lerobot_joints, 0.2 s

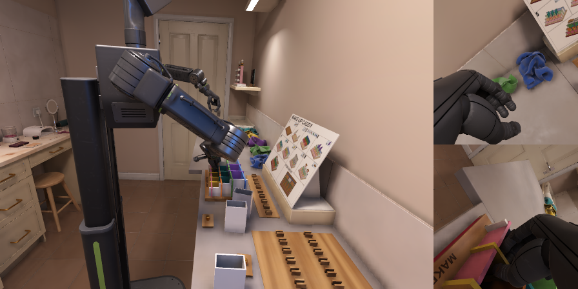R joints 56 5 -107 90 18 -38 27, 376 172 53, 32 5 -95, 9 99 8, 6, tips 12 30 104, 19 48 106, 5 48 105, -9 36 47, -18 35 43. L joints 54 104 -57 133 71 -52 40, 401 379 325, 0 0 -100, -100 0 0, 13, tips 13 -26 105, 20 -52 105, 5 -52 105, -9 -34 55, -18 -32 50. Torso joints 934. Base. Camera 146 -783 497, 23 93 -30, 97 -22 4
{"right_j1.pos": 56.3, "right_j2.pos": 5.4, "right_j3.pos": -106.6, "right_j4.pos": 90.1, "right_j5.pos": 18.3, "right_j6.pos": -38.4, "right_j7.pos": 26.8, "right_grip.pos": 7, "right_thumb_x.pos": 12.1, "right_thumb_y.pos": 29.7, "right_thumb_z.pos": 104.2, "right_index_x.pos": 19.3, "right_index_y.pos": 47.9, "right_index_z.pos": 105.5, "right_middle_x.pos": 4.6, "right_middle_y.pos": 47.8, "right_middle_z.pos": 105.1, "right_ring_x.pos": -8.6, "right_ring_y.pos": 35.9, "right_ring_z.pos": 46.9, "right_little_x.pos": -18.1, "right_little_y.pos": 34.7, "right_little_z.pos": 42.9, "left_j1.pos": 53.8, "left_j2.pos": 104.0, "left_j3.pos": -56.9, "left_j4.pos": 132.8, "left_j5.pos": 71.5, "left_j6.pos": -52.0, "left_j7.pos": 40.1, "left_grip.pos": 17, "left_thumb_x.pos": 12.5, "left_thumb_y.pos": -26.1, "left_thumb_z.pos": 104.8, "left_index_x.pos": 20.0, "left_index_y.pos": -52.2, "left_index_z.pos": 105.4, "left_middle_x.pos": 5.2, "left_middle_y.pos": -51.9, "left_middle_z.pos": 105.4, "left_ring_x.pos": -8.6, "left_ring_y.pos": -34.0, "left_ring_z.pos": 55.4, "left_little_x.pos": -17.7, "left_little_y.pos": -32.5, "left_little_z.pos": 49.8, "t1.pos": 933.9, "forward.pos": 0.0, "left.pos": 0.0, "turn_left.pos": 0.0}

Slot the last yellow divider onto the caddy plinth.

{"right_j1.pos": 58.7, "right_j2.pos": 6.2, "right_j3.pos": -105.8, "right_j4.pos": 94.2, "right_j5.pos": 20.4, "right_j6.pos": -41.2, "right_j7.pos": 26.7, "right_grip.pos": 15, "right_thumb_x.pos": 12.1, "right_thumb_y.pos": 26.2, "right_thumb_z.pos": 104.1, "right_index_x.pos": 18.9, "right_index_y.pos": 51.6, "right_index_z.pos": 105.5, "right_middle_x.pos": 4.5, "right_middle_y.pos": 51.3, "right_middle_z.pos": 105.1, "right_ring_x.pos": -8.6, "right_ring_y.pos": 34.9, "right_ring_z.pos": 49.9, "right_little_x.pos": -18.1, "right_little_y.pos": 33.7, "right_little_z.pos": 45.8, "left_j1.pos": 53.8, "left_j2.pos": 104.1, "left_j3.pos": -56.9, "left_j4.pos": 132.8, "left_j5.pos": 71.5, "left_j6.pos": -52.0, "left_j7.pos": 40.1, "left_grip.pos": 17, "left_thumb_x.pos": 12.1, "left_thumb_y.pos": -26.1, "left_thumb_z.pos": 104.5, "left_index_x.pos": 20.0, "left_index_y.pos": -52.2, "left_index_z.pos": 105.6, "left_middle_x.pos": 4.3, "left_middle_y.pos": -52.7, "left_middle_z.pos": 105.6, "left_ring_x.pos": -8.7, "left_ring_y.pos": -33.8, "left_ring_z.pos": 55.6, "left_little_x.pos": -17.4, "left_little_y.pos": -32.4, "left_little_z.pos": 49.7, "t1.pos": 934.0, "forward.pos": -0.1, "left.pos": 0.0, "turn_left.pos": 0.0}
